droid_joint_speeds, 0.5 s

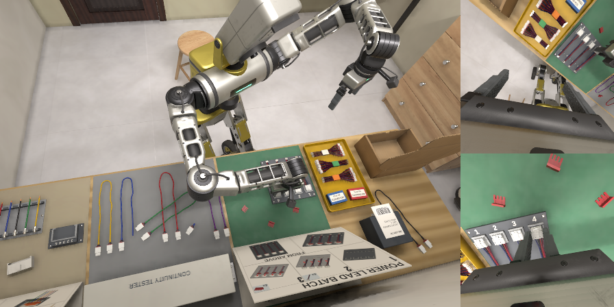R joints 91 24 -94 93 91 -87 93, 453 -66 39, 0 0 -100, -42 -91 0, 23. L joints -27 136 57 100 -47 99 -134, 367 226 305, 0 0 -100, 0 -100 0, 110. Torso joints 306. Base. Camera 543 -455 914, -33 34 -88, 61 79 8

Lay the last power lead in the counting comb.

[-0.03, 0.00, -0.02, 0.00, -0.03, 0.03, 0.00, 1.00, 0.00, 0.00, 0.00, 0.00, 0.00, 0.00, 0.00, 0.00, 0.000, 0.000, 0.000, 0.000]
